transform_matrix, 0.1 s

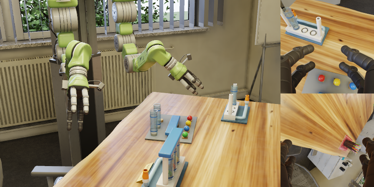R 556 -526 236, 50 -50 -71, 66 -30 68, 126, tips 18 -74 147, 18 74 147, -18 74 147, -18 -74 147. L 600 121 185, 58 46 -67, 63 -78 0, 49, tips 18 33 147, 18 -32 147, -18 -32 146, -18 32 147. Base. Camera 1360 -1113 652, -63 70 -33, 75 66 -3
right matrix: 0.556 0.664 0.499 0.556 0.811 -0.302 -0.502 -0.526 -0.183 0.684 -0.706 0.236; gripper: 0.126; thumb: 0.018 -0.074 0.147; index: 0.018 0.074 0.147; middle: -0.018 0.074 0.147; ring: -0.018 -0.074 0.147
left matrix: 0.523 0.627 0.578 0.600 0.422 -0.779 0.463 0.121 0.741 0.002 -0.672 0.185; gripper: 0.049; thumb: 0.018 0.033 0.147; index: 0.018 -0.032 0.147; middle: -0.018 -0.032 0.146; ring: -0.018 0.032 0.147
base: 0.000 0.000 0.000

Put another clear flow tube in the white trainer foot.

right matrix: 0.556 0.664 0.500 0.556 0.811 -0.302 -0.501 -0.525 -0.182 0.684 -0.706 0.236
left matrix: 0.561 0.549 0.619 0.568 0.370 -0.836 0.406 0.074 0.740 0.002 -0.672 0.185; thumb: 0.018 0.032 0.147; ring: -0.018 0.033 0.147
